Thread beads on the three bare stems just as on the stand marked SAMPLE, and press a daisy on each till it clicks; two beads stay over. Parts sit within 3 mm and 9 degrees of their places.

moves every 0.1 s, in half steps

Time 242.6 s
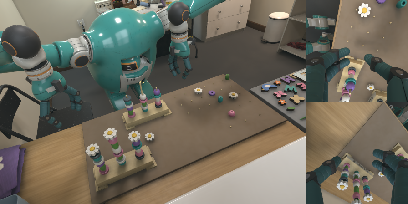C540 R422591350500600500540500591060t500461645i512538647m488538646e356554380 L519606414500600500559500420027t500523646i512478646m488478647e572541463

L594520547500500500500e552520592
L594520547e542520594
L594520547e535524594
L592522548e528526592
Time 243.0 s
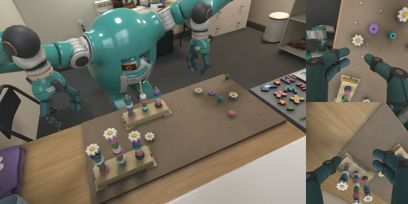C540 R422591350500600500540500591060t500461645i512538647m488538646e356555380 L540611425500600499559500420027t500523646i512478646m488478647e582546484

L592524548
L594526547
L594528547
L591530546
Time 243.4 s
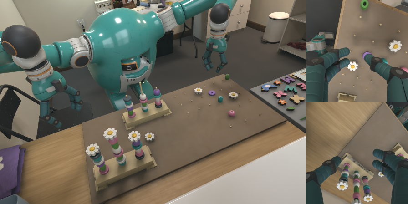C540 R422591350500600500540500591060t500461645i512538647m488538646e356555380 L560617436500600500559500420027t500523646i512478646m488478647e585553504

L588534544
L586538543
L578540539
L556536528
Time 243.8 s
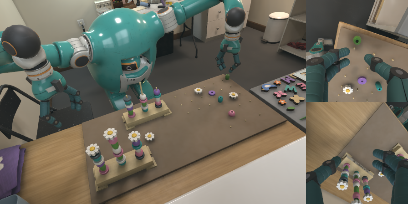C540 R422591350500600500540500591060t500461645i512538647m488538646e356555380 L577625445500600500560500420027t500523646i512478646m488478647e584557518

L530530515
L513518506
L503506501500500500500
hold
hold
